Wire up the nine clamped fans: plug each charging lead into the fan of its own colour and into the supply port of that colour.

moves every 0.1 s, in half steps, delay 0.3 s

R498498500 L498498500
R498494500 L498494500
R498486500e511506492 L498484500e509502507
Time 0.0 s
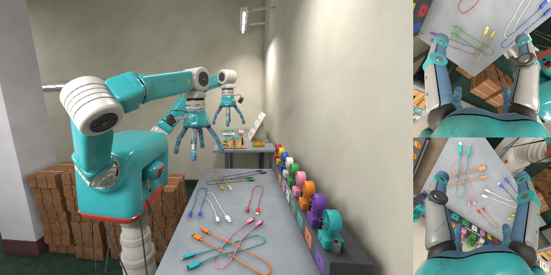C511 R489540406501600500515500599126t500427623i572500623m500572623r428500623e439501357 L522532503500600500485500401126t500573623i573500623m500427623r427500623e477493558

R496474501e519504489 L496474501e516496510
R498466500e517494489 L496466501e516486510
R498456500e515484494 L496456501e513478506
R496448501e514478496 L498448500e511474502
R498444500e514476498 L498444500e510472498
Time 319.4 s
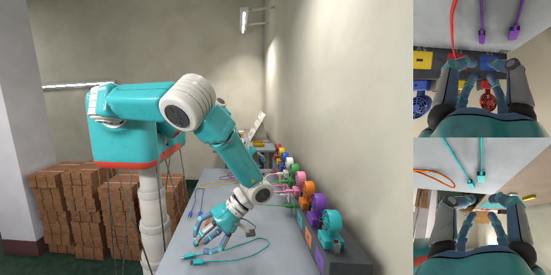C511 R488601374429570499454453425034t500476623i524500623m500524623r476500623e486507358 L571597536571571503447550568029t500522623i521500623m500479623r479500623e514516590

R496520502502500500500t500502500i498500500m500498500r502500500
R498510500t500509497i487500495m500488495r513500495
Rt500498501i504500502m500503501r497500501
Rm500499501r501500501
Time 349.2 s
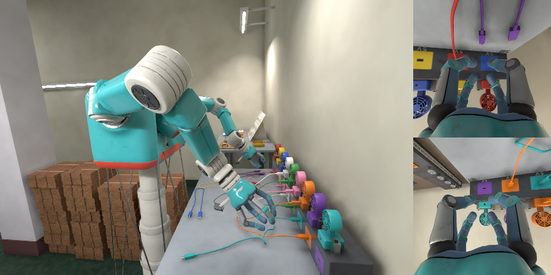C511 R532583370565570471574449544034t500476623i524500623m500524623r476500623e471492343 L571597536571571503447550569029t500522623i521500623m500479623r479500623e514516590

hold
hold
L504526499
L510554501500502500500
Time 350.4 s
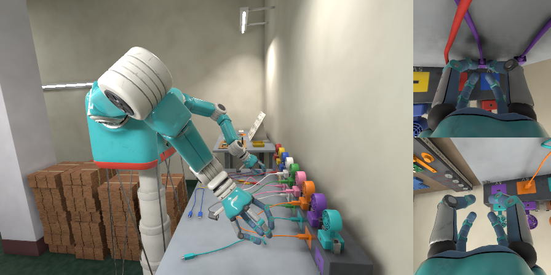C511 R529584364564571470576450542035t500476623i524500623m500524623r476500623e468493340 L572611536571571502448550569020t500517622i516500622m500484621r484500621e514525586

Lt500485492i480500487m500511493r512500493
L498494500t500484491i478500486m500513491r514500491
L498484500t500484491i477500486m500514491e504488499
L498472500m500513492r514500491e504476503
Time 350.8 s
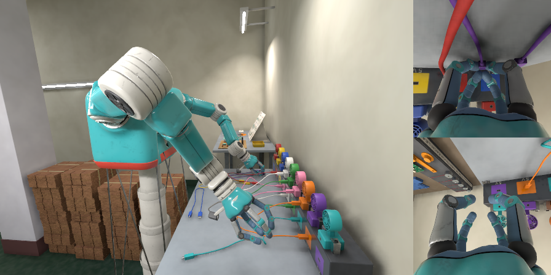C511 R529584364564571470576450542035t500476623i524500623m500524623r476500623e468493340 L572611536570571502448550569008t500515621i513500621m500494617r493500618e514526586

L498460500i477500485
L498454500t500484491
L500468500
L500486500
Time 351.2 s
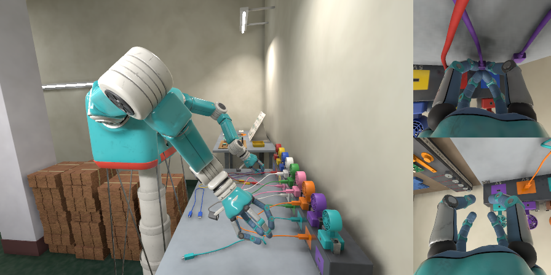C511 R529584364564571470576450542035t500476623i524500623m500524623r476500623e468493340 L572607535571571502448550569006t500514621i513500621m500495617r494500617e515521587

L498496500
hold
hold
hold
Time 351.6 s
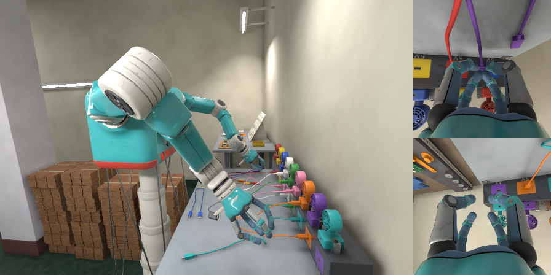C511 R529584364564571470576450542035t500476623i524500623m500524623r476500623e468493340 L572602536570571502448550569006t500514621i513500621m500495617r494500618e514519588

L500498502
hold
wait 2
L496462501500504500500
L496424501500512500500
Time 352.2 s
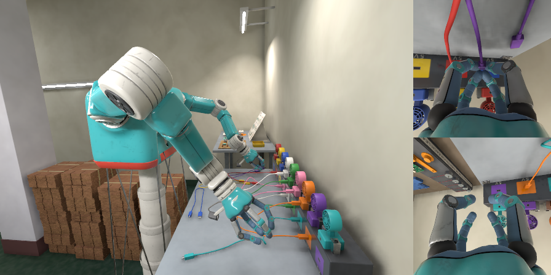C511 R529584364564571470576450542035t500476623i524500623m500524623r476500623e468493340 L572602536571571502448550569006t500514621i513500621m500495617r494500618e514519588

L496398501500524498500
L492386497500536500500e467410543
L480384484500544500500e460408537
L470390468500548500500e458418534
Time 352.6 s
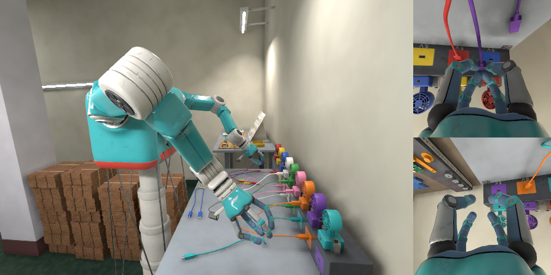C511 R529584364564571470576450542035t500476623i524500623m500524623r476500623e468493340 L572589536571571495455550574006t500514621i513500621m500495617r494500618e511509593

L453412446500552500500e468440518
L444428429498554500500t500481488i472500480m500517487r518500486
L443454419500554500500t500484491i477500485m500513491r514500490
L450468414500554500500t500482489i474500482m500515489r516500488
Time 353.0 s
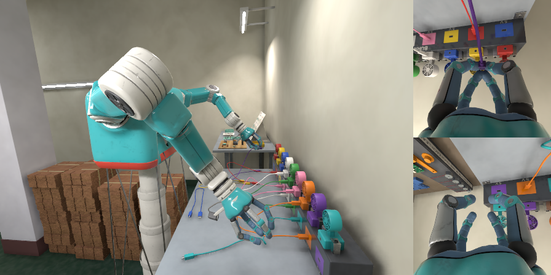C511 R529584364564571470576450542035t500476623i524500623m500524623r476500623e468493340 L567568530566571475479550584006t500514621i513500621m500495617r494500618e505495599

L452486407500556500500t500484491i477500485m500513492r514500491
L450498408500556500500
L438512407500556500500
L426524409500554500500e551506443
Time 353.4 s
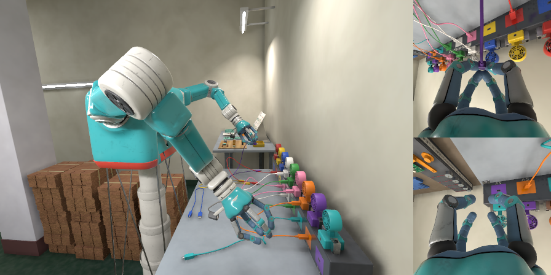C511 R529584364564571470576450542035t500476623i524500623m500524623r476500623e468493340 L555559512550571450515550585005t500514621i513500621m500495617r494500618e504487599

L418534412500550500500e553516441
L417540416500546500500
L418544416500542500500
L425544417500536500500
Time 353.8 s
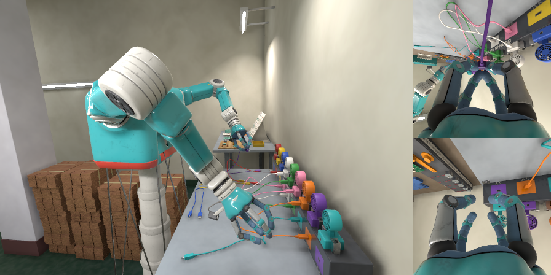C511 R529584364564571470576450542035t500476623i524500623m500524623r476500623e468493340 L540564491526571434548550572005t500514621i513500621m500495618r494500618e513487589

L429548416500522500500
L431552416500508500500
L433556420
L438562425
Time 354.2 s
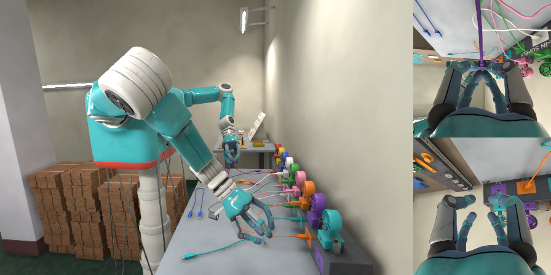C511 R529584364564571470576450542035t500476623i524500623m500524623r476500623e468493340 L522574473506571430567550556005t500514621i513500621m500495618r494500618e525495574

L441574435
L444584445e484602436
L454586460500500500500e475590451
L466582472t500481487i472500479m500517486r519500485
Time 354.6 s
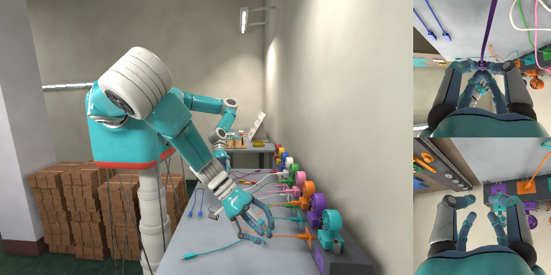C511 R529584364564571470576450542035t500476623i524500623m500524623r476500623e468493340 L507589454505571429567550555005t500514621i513500621m500495618r494500618e528524555

L478566485t500484491i477500485m500513491r514500490
L489546493t500488493i482500489m500510493r511500492
L496522499t500496498i493500497m500503498r504500498
Lt500501500i501500500m500499500r499500500
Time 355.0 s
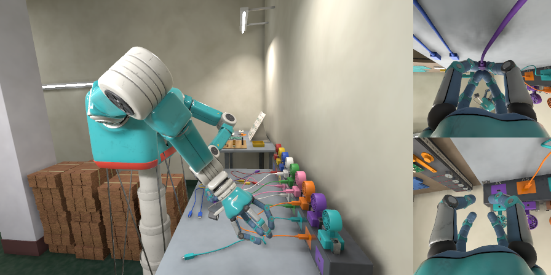C511 R529584364564571470576450542035t500476623i524500623m500524623r476500623e468493340 L500606447505571429567550555005t500513621i513500621m500495617r494500618e524538547

Lt500502500i502500500m500498500r498500500
Lt500503500i503500500m500498500r497500500
Lt500503500i503500500m500497500r497500500
Lt500507500i507500500m500490502r490500502
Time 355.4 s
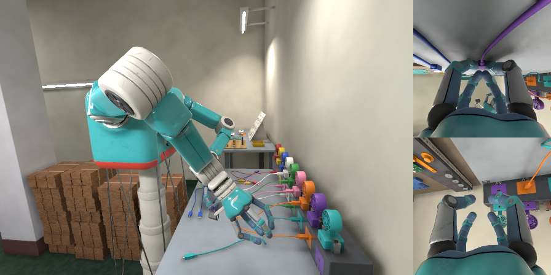C511 R529584364564571470576450542035t500476623i524500623m500524623r476500623e468493340 L499610447505571429567550555010t500516622i516500622m500493618r492500619e521544546

Lt500508501i507500501m500488504r488500504
Lt500509501m500488504r489500503
L500500502t500509502i505500502m500492503r493500503
Lt500508502m500495502r496500501
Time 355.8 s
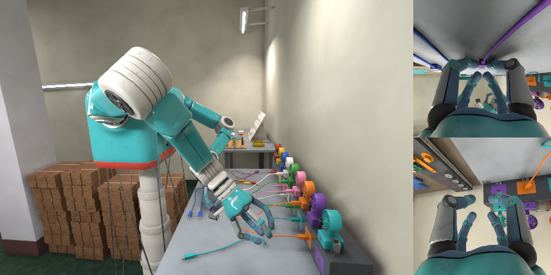C511 R529584364564571470576450542035t500476623i524500623m500524623r476500623e468493340 L499610447505571429567550554022t500520621i520500622m500485620r484500620e521543546

Lt500508502i505500501m500497501r497500501
L500498502i505500501
L501480504t500508503
L505458507500498500500t500502501i498500499m500503499r503500499
L521444521500488500500t500488496i483500493m500516493r516500493
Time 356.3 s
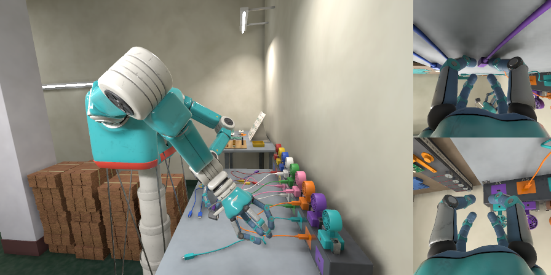C511 R529584364564571470576450542035t500476623i524500623m500524623r476500623e468493340 L499610446505570429567550554032t500523622i522500623m500477623r477500623e521543546

L540442541500478500500t500476489i469500483m500529483r529500483
L556454561500466500500t500498500i498500500m500501500r501500500
L566470570500458500500i512500506m500486506r486500506e487490572
L568478576500450500500t500511506e479498571
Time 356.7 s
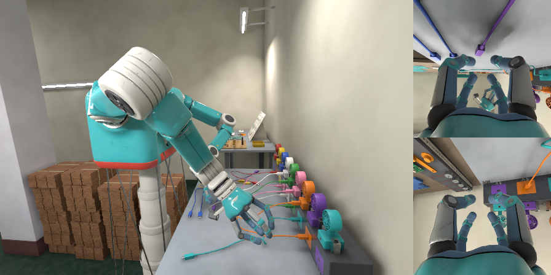C511 R529584364564571470576450542035t500476623i524500623m500524623r476500623e468493340 L502601450509571430564550559024t500522621i517500620m500485620r484500620e524537552

L569480578500446500500e472506566
L567484580500442498500r496500501e471510560
L563486585500440498500i502500500e472508550
L560490587500438500500
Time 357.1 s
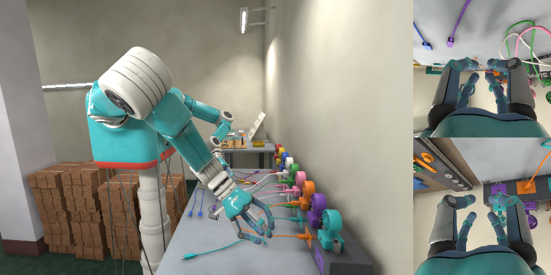C511 R529584364564571470576450542035t500476623i524500623m500524623r476500623e468493340 L518594466531571437541550576031t500523623i521500623m500479623r479500623e520536568

L558494589500438500500
L556496590500436498500
L554496590500436498500
L554498592502436500500e486502518
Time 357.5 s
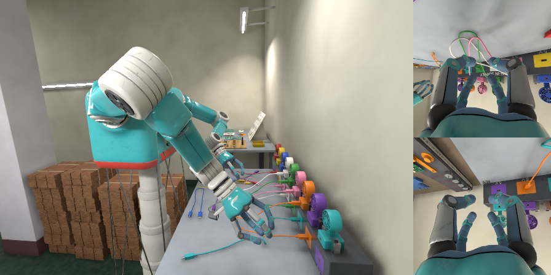C511 R529584364564571470576450542035t500476623i524500623m500524623r476500623e468493340 L532592485556571457503550586034t500524623i524500623m500476623r476500623e514538578

L554500592502438500500e492498515
L552500592500438498500e490500513
L551502594500440498500e490500513
L551504594500444500500
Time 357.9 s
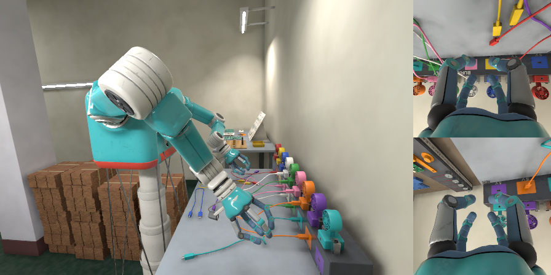C511 R529584364564571470576450542035t500476623i524500623m500524623r476500623e468493340 L545592505569571488463550578034t500524623i524500623m500476623r476500623e510539583

L549506595500446500500
L548506591500450500500
L543506585500456500500
L538504574500466500500
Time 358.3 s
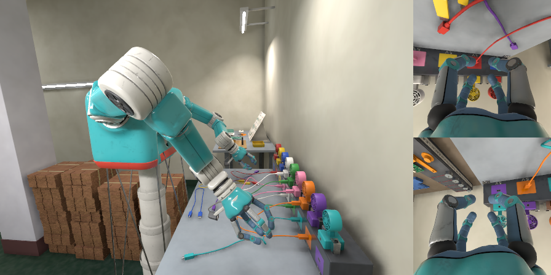C511 R529584364564571470576450542035t500476623i524500623m500524623r476500623e468493340 L555594524569571515436550558034t500524623i524500623m500476623r476500623e508539586

L530502557500478500500e499488508
L514500532500490500500
hold
L498498500
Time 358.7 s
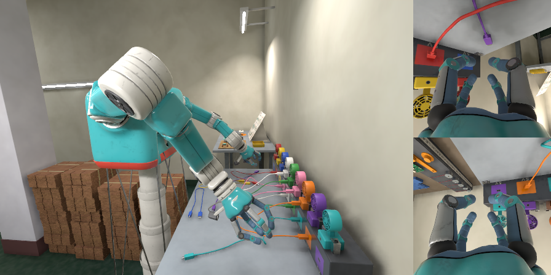C511 R529584364564571470576450542035t500476623i524500623m500524623r476500623e468493340 L565596544559571538420550532034t500524623i524500623m500476623r476500623e506537589

hold
L500500500502498500500
L506516499504488501500
L510534497507476505500
L512542496509470507500
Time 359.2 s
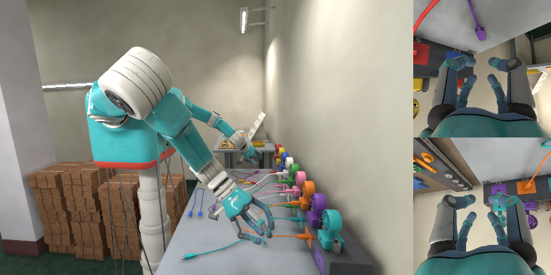C511 R529584364564571470576450542035t500476623i524500623m500524623r476500623e468493340 L567596547558571540419550530034t500524623i524500623m500476623r476500623e506537589

L510542497509472507500
L504538499505484505500
L500534500502494502500t500499500m500501500
L498526502t500494498i492500497m500509497r508500497
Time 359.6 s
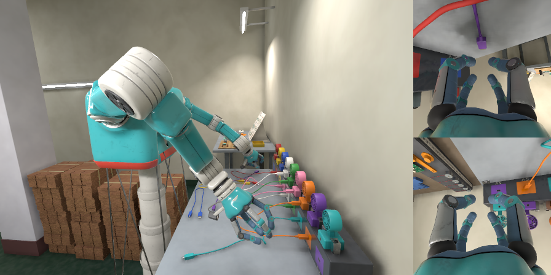C511 R529584364564571470576450542035t500476623i524500623m500524623r476500623e468493340 L569602547549571551413546520034t500524623i524500623m500476623r476500623e509542581

L496518501t500498500i498500500m500502500r502500500
L496512502t500493497i492500497m500510496r510500496
Lt500502501i505500502m500497501r498500501
Lm500502501r502500501
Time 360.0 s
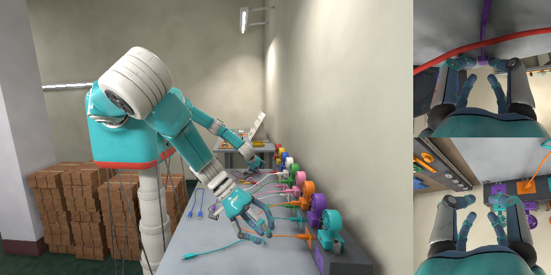C511 R529584364564571470576450542035t500476623i524500623m500524623r476500623e468493340 L569610547544570556411544514031t500522623i521500622m500478623r477500623e510547575

Lt500495498i494500498m500507498r506500498
Lt500480488i474500483m500529481r528500481
Lt500468476i461500464m500540461r540500462
L497500504t500466472i460500458m500534462r535500463
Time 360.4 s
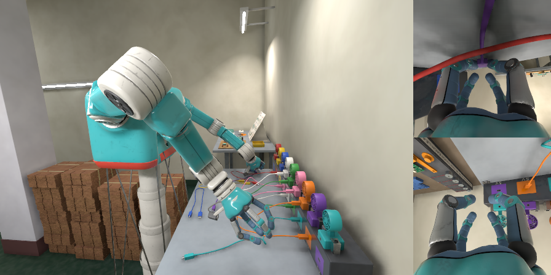C511 R529584364564571470576450542035t500476623i524500623m500524623r476500623e468493340 L569610546544570556411544514025t500520622i517500621m500481623r481500622e510547574

L495488505t500468473m500528470r529500470
L497472504t500470476m500527472r529500472
L498454502t500473480i460500461m500525475r527500475e508476513
L498456500t500478486i464500469m500520482r523500482e510476513
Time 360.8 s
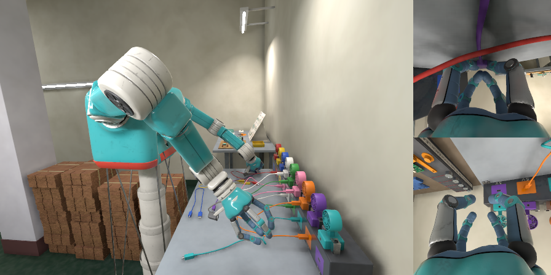C511 R529584364564571470576450542035t500476623i524500623m500524623r476500623e468493340 L569611546544570556411544514006t500516620i516500621m500497614r494500614e510547575

L500476500t500484491i469500478m500515489r517500489
Lt500489495i476499485m500508495r510500495
Lt500489495i477499485m500507495r509500495
Li477499485r510500494
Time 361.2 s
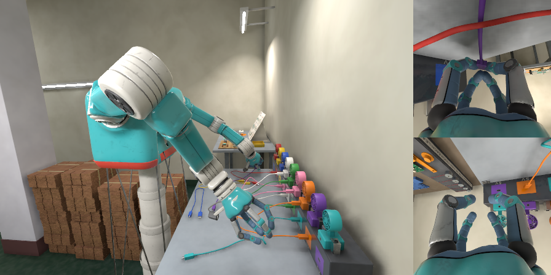C511 R529584364564571470576450542035t500476623i524500623m500524623r476500623e468493340 L569604547544570556411544514004t500515619i516500621m500497614r494500615e511544577

hold
hold
Lt500486493i477499485
Li477499485
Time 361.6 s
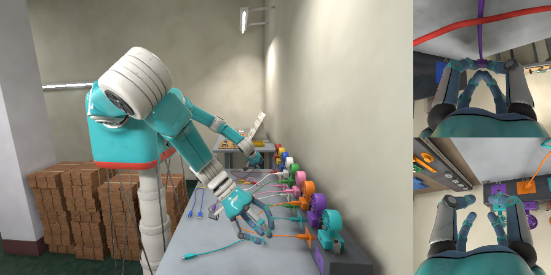C511 R529584364564571470576450542035t500476623i524500623m500524623r476500623e468493340 L569603547544570556411544514008t500517621i516500621m500496616r493500617e511543577

L484486504498494498500i477499485
L463464509498484496500i477499485
L437452514498476496500i477499485
L413452515496470497500i477498485
L399462511495470495500t500484491i475499483m500511492r513500491e493478527
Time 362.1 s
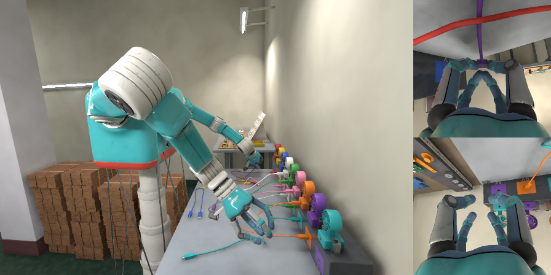C511 R529584364564571470576450542035t500476623i524500623m500524623r476500623e468493340 L567601548542570557411544511008t500517621i516500621m500496616r493500617e510543579

L396476507497472494500t500480488i471499478m500515488r517500487e526434517
L396486505499472496500t500475483i465499470m500521481r523500480e541420503
L392492506499472496500t500472480i463499464m500524476r526500475e537432491
L387494497498476496500t500470477i460499458m500527472r529500471e535448477
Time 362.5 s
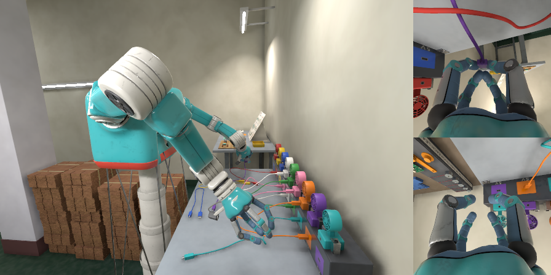C511 R529584364564571470576450542035t500476623i524500623m500524623r476500623e468493340 L548593550533571562413548491008t500517621i516500621m500496616r493500616e510537585

L392492474496480499500t500469475i459499454m500527469r530500468e541466456
L410490445494488501500t500468473i458500456m500528469r531500468e547482429
L445490414492502503500e554484402
L470488393491512505500e555476376
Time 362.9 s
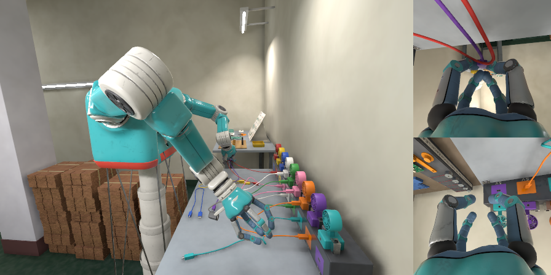C511 R529584364564571470576450542035t500476623i524500623m500524623r476500623e468493340 L527591551524571566417550477005t500516621i516500621m500498615r494500615e516527583

L483484387491516505500t500470476i458500457m500526471r530500470e550458369
L490480388491520505500t500475482i461500466m500521479r526500478e537442364
L496480390491524505500t500481488i466500475m500516486r521500486e523432368
L498484389491530505500t500486492i472500482m500509492r514500492e506448378
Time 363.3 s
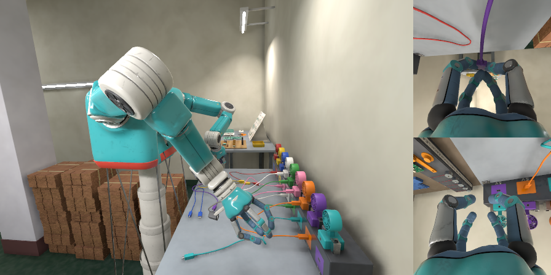C511 R529584364564571470576450542035t500476623i524500623m500524623r476500623e468493340 L513589531524575561415547476001t500513619i517500621m500499615r494500615e529520555

L496488388491540505500t500488494i475500484m500507494r512500494e495476400
L496488390491550507500t500487493e489488419
R498496500 L498490393491562507500e487484429
L499494399493570507500
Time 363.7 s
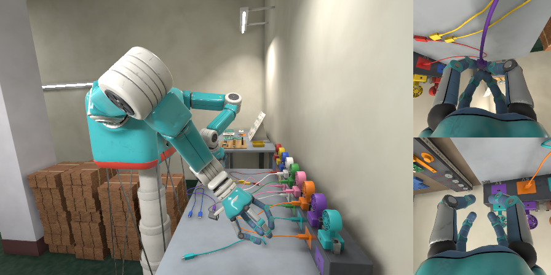C511 R529584364564571470576450542035t500476623i524500623m500524623r476500623e468493340 L513586509531579553411543488003t500514620i517500622m500498616r493500616e532510534

L498496407495574507500
L497498416497574506500
L498498420499574504500
L498500420498574502500
